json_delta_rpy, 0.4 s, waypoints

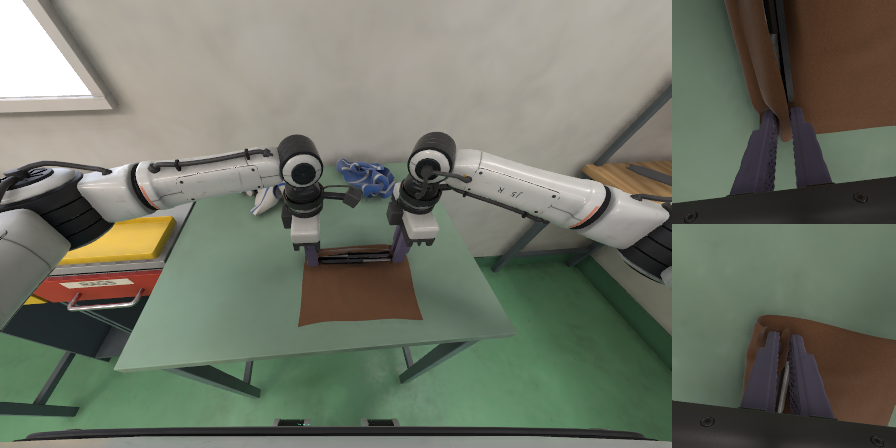R 453 -147 869, 0 0 -100, -100 -6 0, 11. L 445 54 869, 0 0 -100, -100 -6 0, 15. Base. Head 0 48. Camera 149 0 1315, 67 0 -74, 0 -100 0

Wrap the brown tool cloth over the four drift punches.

{"right": {"position": {"x": -5.0, "y": 0.0, "z": 1.0}, "rotation": {"roll": 0.0, "pitch": 0.0, "yaw": -0.1}, "grip": 0.04}, "left": {"position": {"x": -6.7, "y": -0.9, "z": 1.5}, "rotation": {"roll": 0.0, "pitch": 0.1, "yaw": 0.0}, "grip": 0.06}}
